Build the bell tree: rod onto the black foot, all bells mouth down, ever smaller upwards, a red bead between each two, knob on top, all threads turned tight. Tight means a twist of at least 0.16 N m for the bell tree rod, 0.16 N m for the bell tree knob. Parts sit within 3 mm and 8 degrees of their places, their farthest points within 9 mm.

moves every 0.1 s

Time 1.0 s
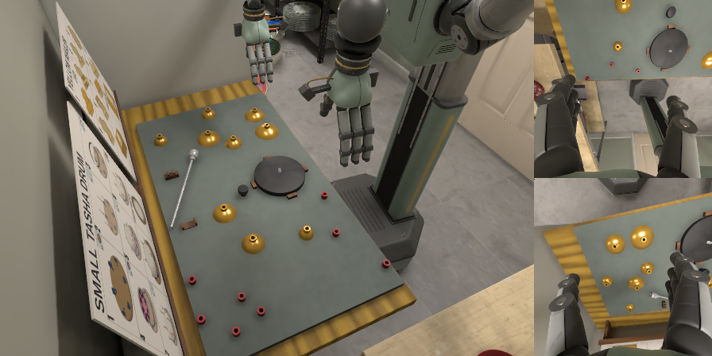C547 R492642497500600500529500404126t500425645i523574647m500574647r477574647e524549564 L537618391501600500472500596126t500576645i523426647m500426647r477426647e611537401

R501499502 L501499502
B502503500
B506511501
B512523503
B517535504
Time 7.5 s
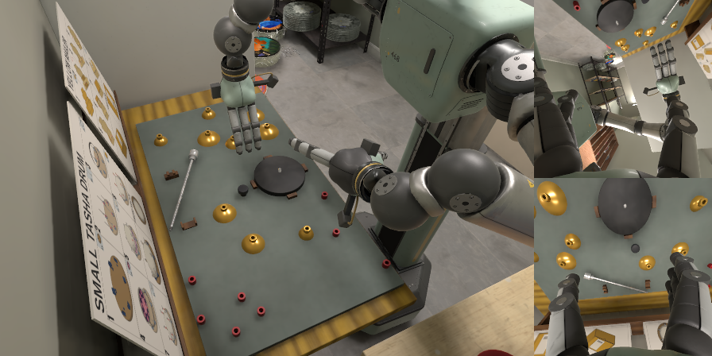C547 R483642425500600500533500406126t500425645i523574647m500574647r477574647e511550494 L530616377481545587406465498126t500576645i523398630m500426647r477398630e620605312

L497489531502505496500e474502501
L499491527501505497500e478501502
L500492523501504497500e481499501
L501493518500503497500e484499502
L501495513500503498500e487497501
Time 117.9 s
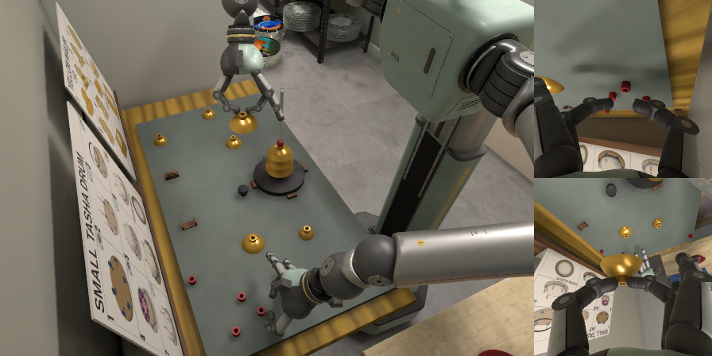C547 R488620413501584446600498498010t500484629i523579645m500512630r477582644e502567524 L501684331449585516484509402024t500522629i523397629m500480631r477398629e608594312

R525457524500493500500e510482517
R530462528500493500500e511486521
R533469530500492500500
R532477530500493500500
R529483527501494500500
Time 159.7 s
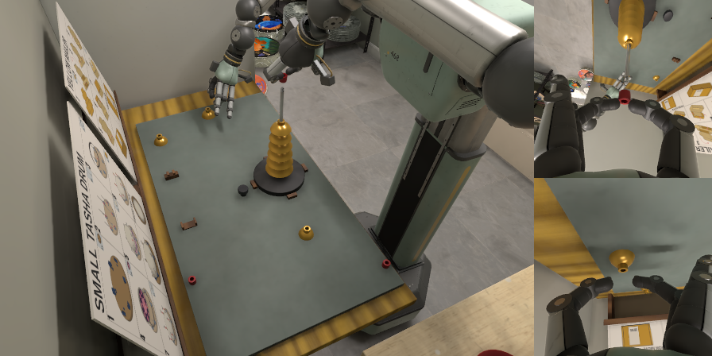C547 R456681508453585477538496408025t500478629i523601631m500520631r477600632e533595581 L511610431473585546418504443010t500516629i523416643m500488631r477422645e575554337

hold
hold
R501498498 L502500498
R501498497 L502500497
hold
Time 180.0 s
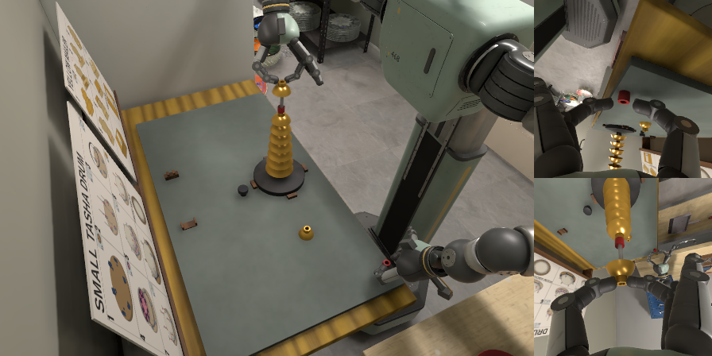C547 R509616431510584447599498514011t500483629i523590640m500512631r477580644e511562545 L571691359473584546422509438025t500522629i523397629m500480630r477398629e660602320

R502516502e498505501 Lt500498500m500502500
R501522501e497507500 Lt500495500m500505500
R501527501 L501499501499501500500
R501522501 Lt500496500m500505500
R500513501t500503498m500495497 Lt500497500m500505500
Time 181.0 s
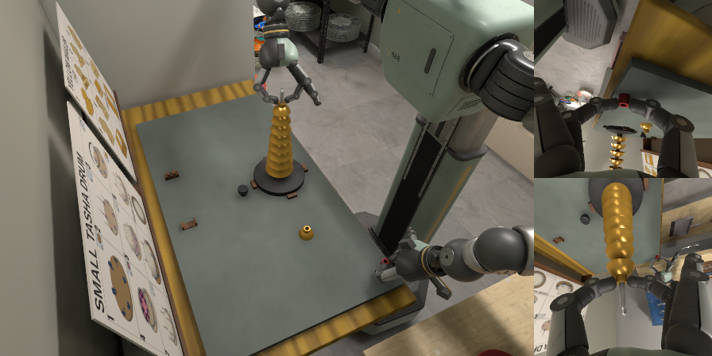C547 R510629431510584447599498514013t500482629i523590640m500513631r477580644e509568545 L571691359473585546422508438011t500517630i523398629m500488631r477398629e660602320

R499497514t500497500i500503498m500505500r500505497 L500486501t500493495i500507506m500512493r500506505
R497495526t500495500i500506495m500507500r500513492 L500474502i500506505r500506505
R494494537t500497500i500505496r500514492 L498464504t500492495i500506505m500513493r500506505
R489494546i500504497r500515490e521507537 L489460510i500506505r500506505
R482496550i500511491m500501499r500511492e523509538 L479462516i500506504r500507505
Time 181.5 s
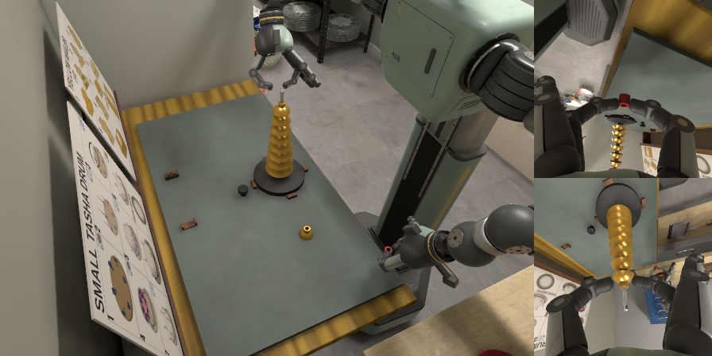C547 R507627446510584446599498515024t500478629i523592638m500520631r477595635e516571559 L569677360473585546422508438011t500517629i523406637m500488631r477405636e662601321

R476500549e521512532 L470465521
R472503547501501501500i500507494r500504496e519512526 L464468525500501500500i500504502
R470504545i500504497e517510522 L462469526500501501500i500505503r500504503
R471503544 L463468527i500506503r500505503
R475503541 L465467528500501501500i500506503r500504502
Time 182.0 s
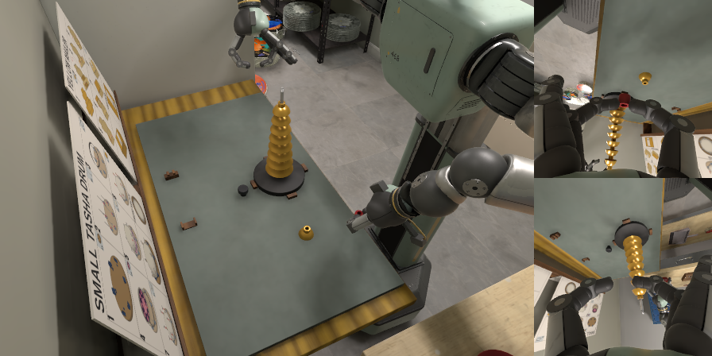C547 R492628472509584447599499514024t500478629i523601630m500520630r477602630e527577573 L550659373473585545421507439011t500517629i523414642m500488631r477413641e639593313

R480502535501500501500 L466468529r500500499
R486501524 L467468530500501501500i500505502r500501500
R491500514 L469468531i500505502r500504502e453472502
R497500506 L471467533500501501500r500506503
R500499502 L472467536500502501500
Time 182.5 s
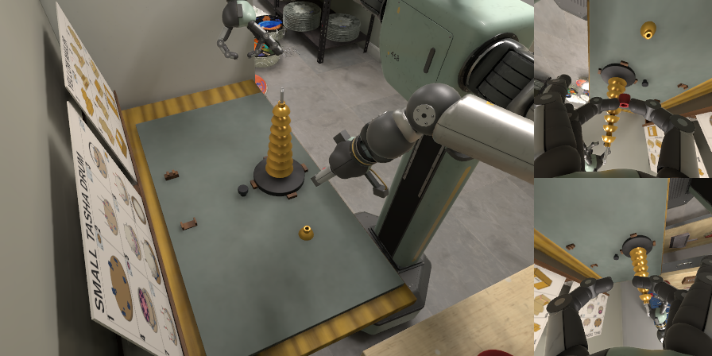C547 R484629484508585447599499514024t500478629i523602629m500520630r477602629e530579576 L533642390473585545420506440011t500517629i523422645m500488631r477418643e612579313

L475468537
L476467538r500503501
L479467540500501501500e461472519
L480467541e462472523
L481468540500501501500e465474525
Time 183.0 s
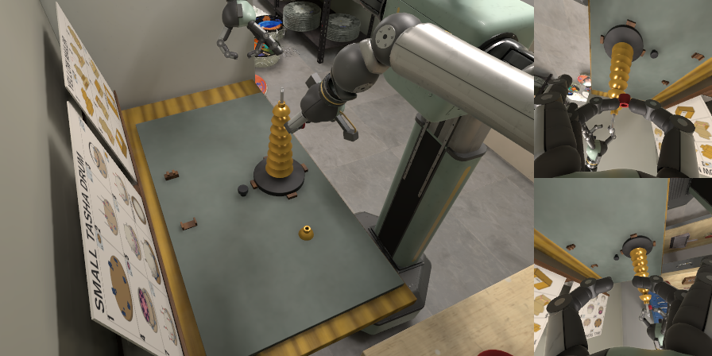C547 R484629484508585447599500514024t500478629i523602629m500520630r477602629e530579576 L520625411474585545419506442011t500517629i523422645m500488631r477423645e590564323

L482468540e467476527
L484472537500501501500e471479526
L487476531e477483524
L491482522
L495488513
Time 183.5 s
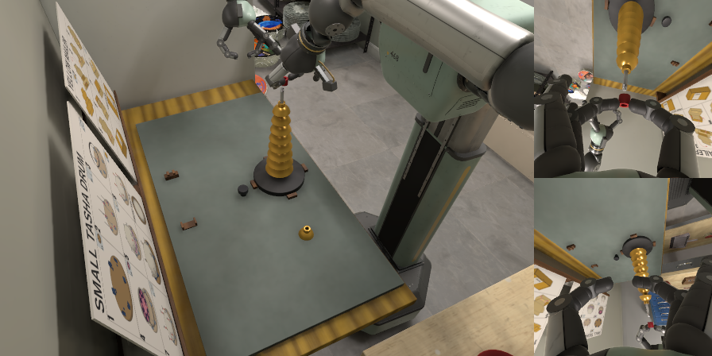C547 R484629485508585447599500514024t500478629i523602629m500520630r477602629e530579576 L511611430474585545418505443011t500517629i523422645m500488631r477423645e576553337

L499494505
L501498500
hold
hold
hold
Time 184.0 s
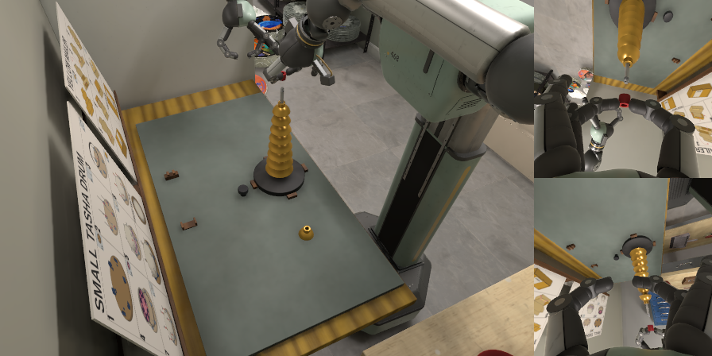C547 R484629484508585447599500514024t500478629i523602629m500520630r477602629e530579576 L511610431473585545418505443011t500517629i523422645m500488631r477423645e575553338

hold
R502499498
L502500497
R502499498
hold
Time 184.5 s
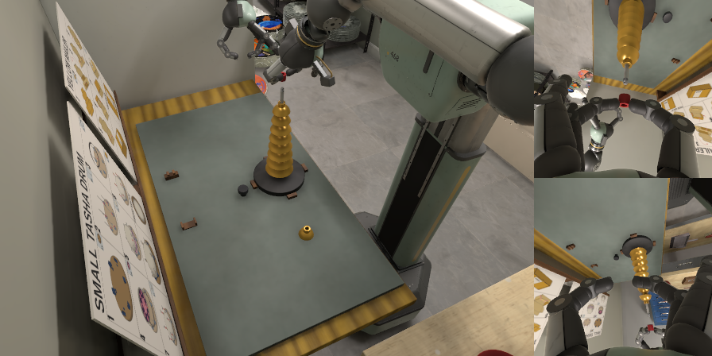C547 R485629484508585447599500514024t500478629i523602629m500520630r477602629e529579576 L511610431473585546418505443011t500517629i523422645m500488631r477423645e576553337

L502499500
hold
hold
hold
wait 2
L502504499
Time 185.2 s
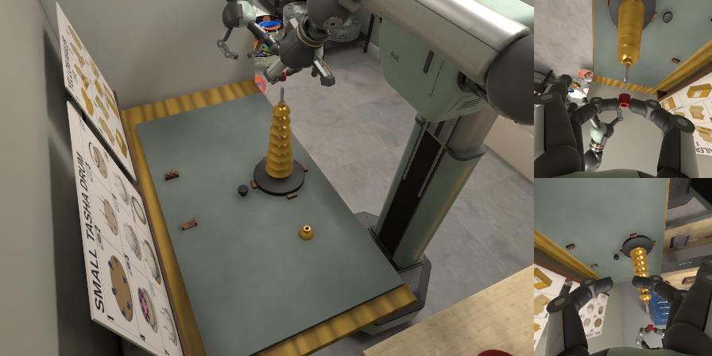C547 R484629484508585447599500514024t500478629i523602629m500520630r477602629e529579576 L511610431473585545418505443011t500517629i523422645m500488631r477423645e576553337

L502509498
L502512498
L502511499
L502512499
L502512499
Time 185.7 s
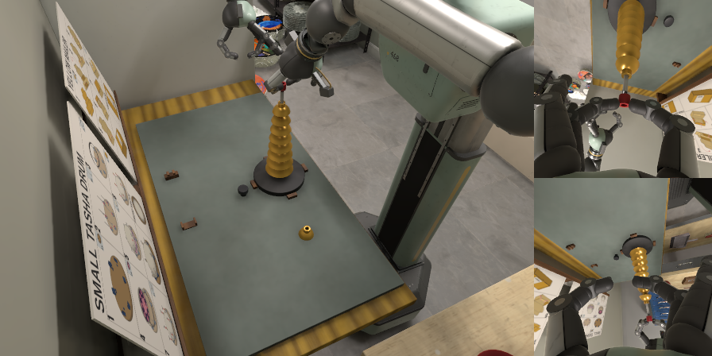C547 R484629484508585447599500514024t500478629i523602629m500520630r477602629e529579576 L511617431473585545418505443011t500517629i523422645m500488631r477423645e574556336

L502516500
L502520500
L501517499
L501511499t500494497m500510495e498503500
R502499499 L502505499t500498499m500504498
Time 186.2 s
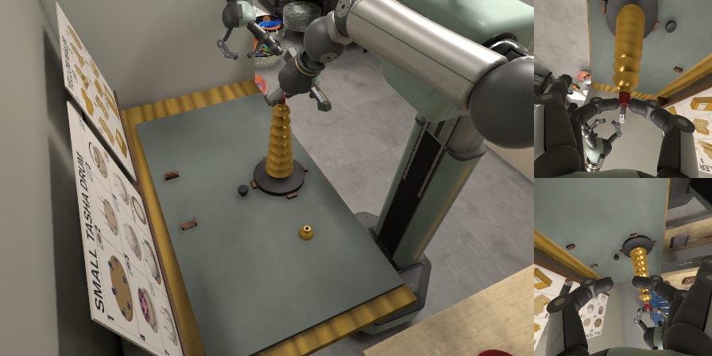C547 R484629484508585447599500514024t500478629i523602629m500520630r477602629e529579576 L511625431474585546418505443011t500517629i523422645m500488631r477423645e573560335

Lt500501500m500499500
hold
L502499498t500502500
L504498495t500503500i500494497m500496500r500494497
L508497490t500505500i500487493m500493500r500487493
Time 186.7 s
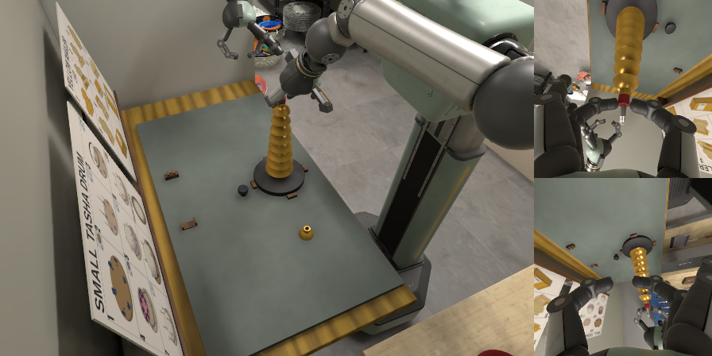C547 R484629484508585447599500514024t500478629i523602629m500520630r477602629e529579576 L512625429473585546418505443016t500519629i523420644m500486631r477420644e573560335

L516495480i500486492r500486492
L522495472t500502500i500487492r500487492
L524500466500499500500i500489493r500489492
L522509464500498500500i500491494r500491494
L516523466500497500500i500493495r500493495e528517481
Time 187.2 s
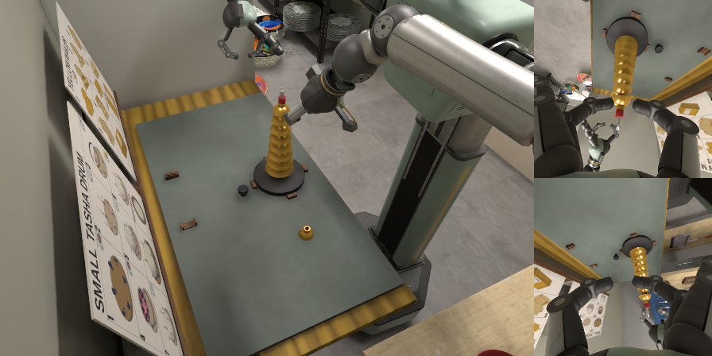C547 R485629484508585447599500514024t500478629i523602629m500520630r477602629e529579576 L522627413472585545419504441024t500522629i523400632m500480631r477401632e588565324

L512536467500496500500r500495496
L510540469500495500500i500498498
L511541468499495500500i500498498r500498498
L511540468499495500500
L511542468500495500500i500497497r500497497
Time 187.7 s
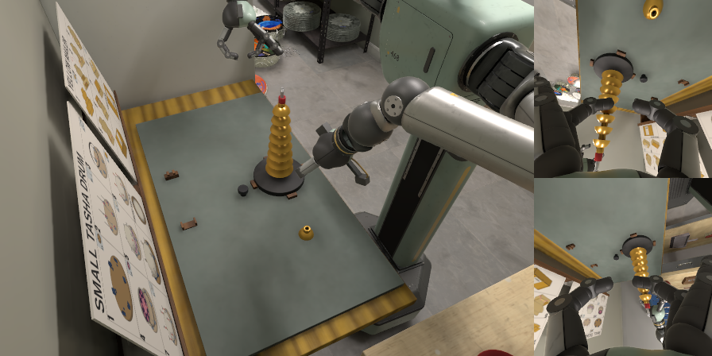C547 R485629484508585447599500514024t500478629i523602629m500520630r477602629e529579576 L527649396468585542425505434024t500522629i523400631m500480631r477400631e603579315

L511541468500495500500
L511540468500495500500e526520495
L510541468500495500500e527518495
L509540471499495501500e521518498
L505538480499496500500e508513499
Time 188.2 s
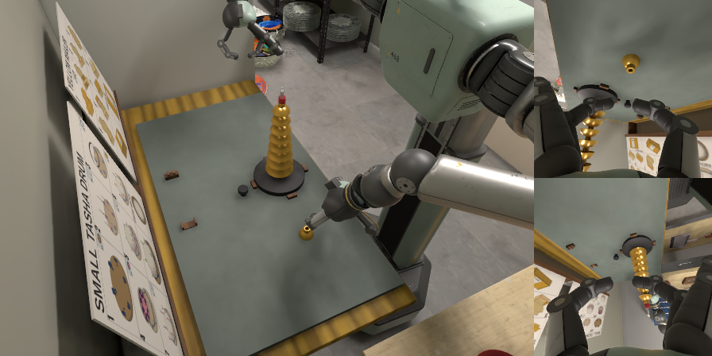C547 R485629484508585447599500514024t500478629i523602629m500520630r477602629e529579576 L531671379464585539431504428024t500522629i523400631m500480631r477400631e617590311

L500535489500497500500
L496524498
L496514503
L498506503
hold
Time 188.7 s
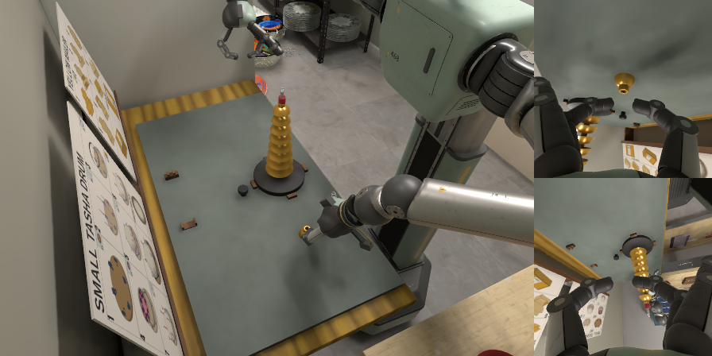C547 R485629484508585447599500514024t500478629i523602629m500520630r477602629e529579576 L529681378464585539432505427024t500522629i523400631m500480631r477400631e615594311

hold
hold
hold
L501499501
L500499501
hold
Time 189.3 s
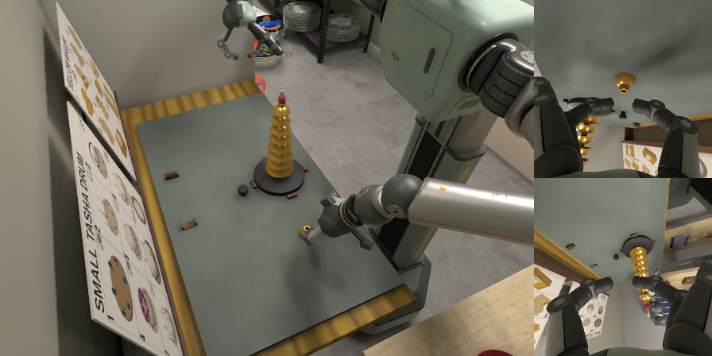C547 R485629484508585447599500514024t500478629i523602629m500520630r477602629e529579576 L529681378464585539432505427024t500522629i523400631m500480631r477400631e615594311

hold
hold
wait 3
L499504503
L497509505
L495513506
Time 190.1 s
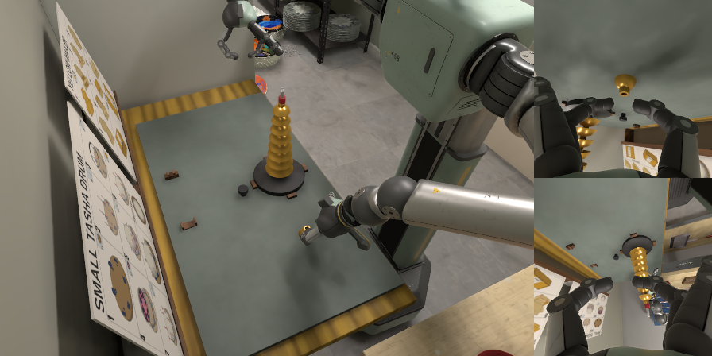C547 R485629484508585447599500514024t500478629i523602629m500520630r477602629e529579576 L528684380464585539432505427024t500522629i523400631m500480631r477400631e613595311

L494514506
L495512505
L497509504
L499505503
Lt500498500i500498498m500502500r500498498
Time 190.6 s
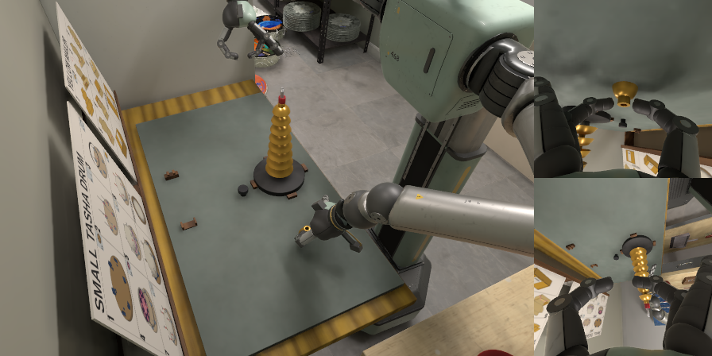C547 R485629484508585447599500514024t500478629i523602629m500520630r477602629e529579576 L526689382464585539432505427024t500522629i523400631m500480631r477400631e607597312

L501499500t500495500m500505500
Lm500505500
Lt500496500m500505500
Lt500496500m500505500
Lm500505500
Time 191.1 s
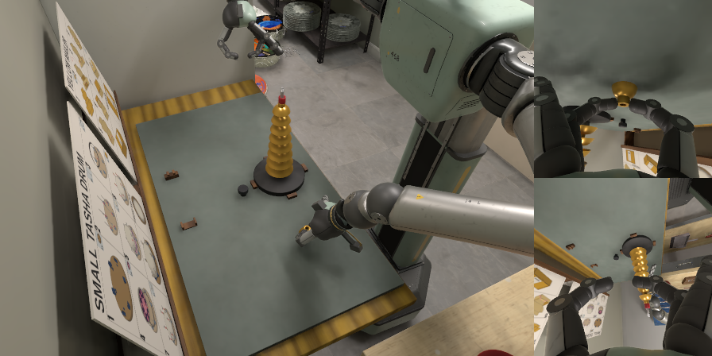C547 R485629484508585447599500514024t500478629i523602629m500520630r477602629e529579576 L526689382464585539432505427013t500517630i523400632m500486631r477400632e607597312

Lt500500498m500503498
L501499500t500498497i500500499m500506496r500500499
L501498500t500495496i500503503m500510494r500503503
L501493500i500506504r500506504
L501487500t500495498i500506504m500507497r500506504
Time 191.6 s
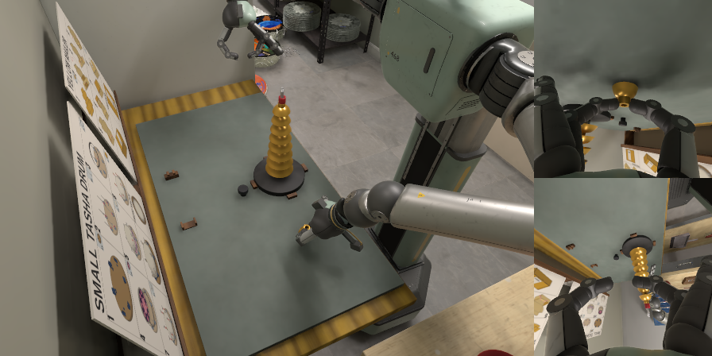C547 R485629484508585447599500514024t500478629i523602629m500520630r477602629e529579576 L526687382464585539432505427012t500517629i523406636m500488630r477406636e608596312

L501476501t500496498i500506504m500505498r500506504
L500465502i500507504r500507504
L498456508499501500500i500507504r500507504e497480501
L497451514499502500500i500507504r500507504
L494450520500503500500i500506503r500507504
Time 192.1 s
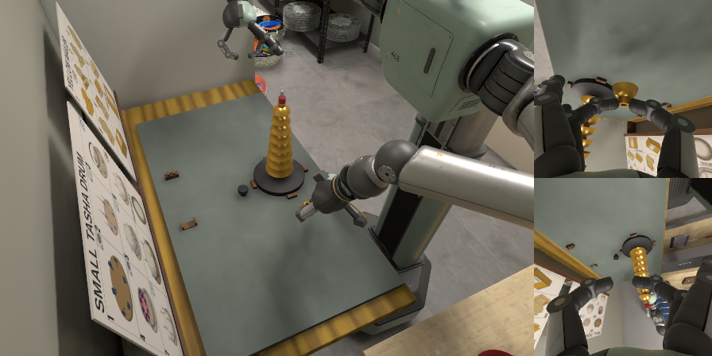C547 R485629484508585447599500514024t500478629i523602629m500520630r477602629e529579576 L525666386464585539431504428012t500517629i523415642m500487631r477415642e608589312

L493451523500504500500i500505503m500506497
L493453524500504500500t500495498i500505502m500507496r500504502
L493452525500504500500t500494497m500509495r500503501e479473509
L494452524500504500500m500510495e480472511
L493451524500504500500t500493496i500501501m500511494r500502501e481472512
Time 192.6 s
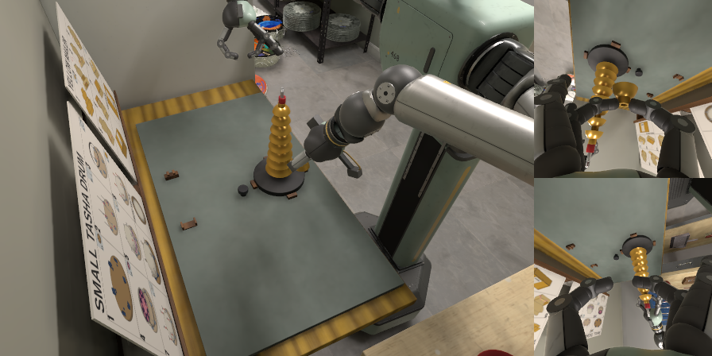C547 R485629484508585447599500514024t500478629i523602629m500520630r477602629e529579576 L521643398467585541426503433012t500517629i523421644m500487631r477421645e599575316

L493451524500504500500t500492496m500512493e482473513
L493452524500504500500e482473515
L493452524500504501500m500513493e483473516
L493452526500504501500i500501500e483473518
L492457531500504500500e479473522
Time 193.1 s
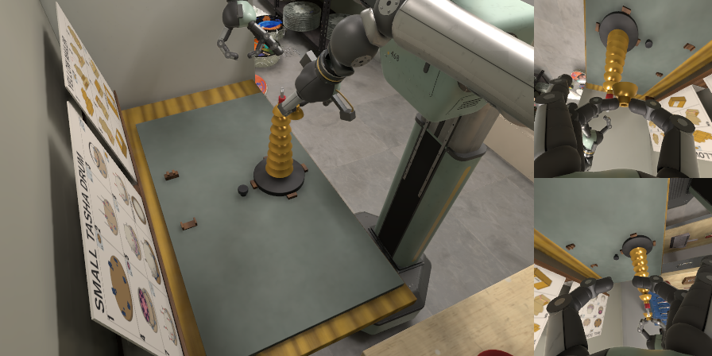C547 R485629484508585447599500514024t500478629i523602629m500520630r477602629e529579576 L516614413470585543421503439011t500517629i523422645m500488631r477422645e590560325

L490464535500504500500
L489475537500503501500
L489486535500503501500
L492494526m500511494
L496498515501501500500t500495497m500507496r500501500
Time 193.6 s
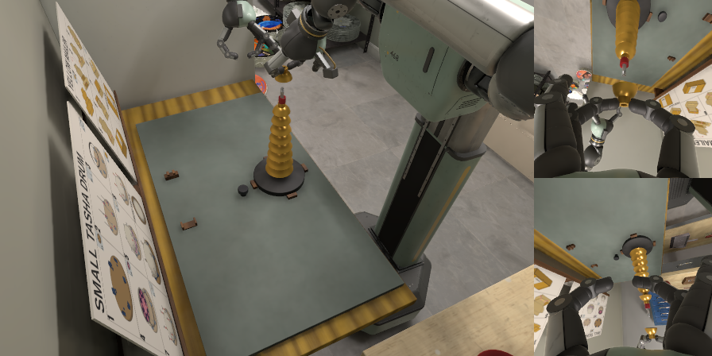C547 R484629484508585447599500514024t500478629i523602629m500520630r477602629e529579576 L510605430472585544418502443011t500517629i523423645m500488631r477422645e578551338

L500499506t500496498i500499500m500506497r500500499
Li500498499r500499499
Lr500497499
hold
hold
